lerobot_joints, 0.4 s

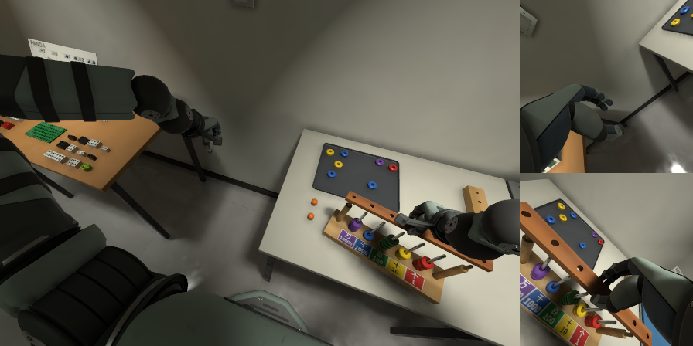R joints 145 38 25 136 48 23 3, 439 -258 194, 0 0 -100, 97 -25 0, 23, tips 13 20 104, 20 55 105, 5 56 105, -9 36 47. L joints 155 50 22 125 46 11 -23, 475 305 240, 1 0 -100, -99 -13 -1, 38, tips 13 -14 104, 20 -64 106, 5 -65 105, -8 -34 55. Torso joints 729. Base. Head 21 54. Camera 121 26 692, 54 20 -81, 35 -94 0
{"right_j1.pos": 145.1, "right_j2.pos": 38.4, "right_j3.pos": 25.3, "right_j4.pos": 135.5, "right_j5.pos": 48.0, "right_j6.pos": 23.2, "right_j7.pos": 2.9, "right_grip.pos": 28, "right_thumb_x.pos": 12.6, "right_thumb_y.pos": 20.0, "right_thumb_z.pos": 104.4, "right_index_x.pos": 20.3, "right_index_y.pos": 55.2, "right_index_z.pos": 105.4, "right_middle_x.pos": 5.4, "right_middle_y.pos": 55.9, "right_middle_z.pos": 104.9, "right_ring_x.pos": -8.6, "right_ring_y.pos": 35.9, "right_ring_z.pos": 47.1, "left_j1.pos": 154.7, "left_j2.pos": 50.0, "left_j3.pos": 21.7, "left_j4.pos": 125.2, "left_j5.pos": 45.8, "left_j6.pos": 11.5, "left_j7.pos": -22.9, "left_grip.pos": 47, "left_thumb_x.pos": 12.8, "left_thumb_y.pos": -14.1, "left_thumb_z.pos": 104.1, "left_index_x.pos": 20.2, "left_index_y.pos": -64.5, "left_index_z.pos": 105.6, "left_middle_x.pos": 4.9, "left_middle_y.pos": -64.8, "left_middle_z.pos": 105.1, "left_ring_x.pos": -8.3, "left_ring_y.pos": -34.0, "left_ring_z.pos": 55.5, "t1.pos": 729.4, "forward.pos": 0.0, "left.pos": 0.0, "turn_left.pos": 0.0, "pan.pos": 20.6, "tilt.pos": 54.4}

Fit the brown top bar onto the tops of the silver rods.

{"right_j1.pos": 143.2, "right_j2.pos": 38.5, "right_j3.pos": 24.3, "right_j4.pos": 135.5, "right_j5.pos": 47.5, "right_j6.pos": 25.8, "right_j7.pos": 3.5, "right_grip.pos": 10, "right_thumb_x.pos": 14.6, "right_thumb_y.pos": 38.0, "right_thumb_z.pos": 99.4, "right_index_x.pos": 19.0, "right_index_y.pos": 45.7, "right_index_z.pos": 102.6, "right_middle_x.pos": 4.5, "right_middle_y.pos": 49.4, "right_middle_z.pos": 102.0, "right_ring_x.pos": -8.6, "right_ring_y.pos": 36.0, "right_ring_z.pos": 47.0, "left_j1.pos": 154.7, "left_j2.pos": 50.0, "left_j3.pos": 21.7, "left_j4.pos": 125.3, "left_j5.pos": 45.8, "left_j6.pos": 11.5, "left_j7.pos": -22.9, "left_grip.pos": 47, "left_thumb_x.pos": 12.7, "left_thumb_y.pos": -14.4, "left_thumb_z.pos": 104.1, "left_index_x.pos": 20.2, "left_index_y.pos": -64.5, "left_index_z.pos": 105.6, "left_middle_x.pos": 4.9, "left_middle_y.pos": -64.8, "left_middle_z.pos": 105.0, "left_ring_x.pos": -8.3, "left_ring_y.pos": -33.4, "left_ring_z.pos": 54.9, "t1.pos": 729.4, "forward.pos": 0.0, "left.pos": -0.1, "turn_left.pos": 0.0, "pan.pos": 20.4, "tilt.pos": 54.3}
